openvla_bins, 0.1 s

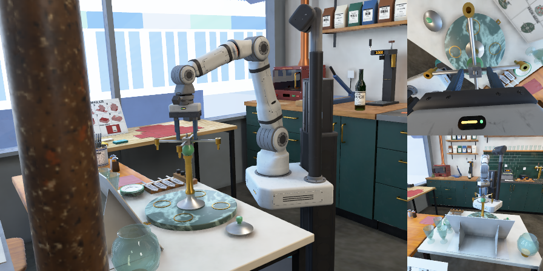R -62 3 1344, 5 98 20, -98 1 19, 54. Base. Camera 557, -5 -98 -20

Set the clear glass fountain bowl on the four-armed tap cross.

128 123 127 128 128 128 125 128 128 128
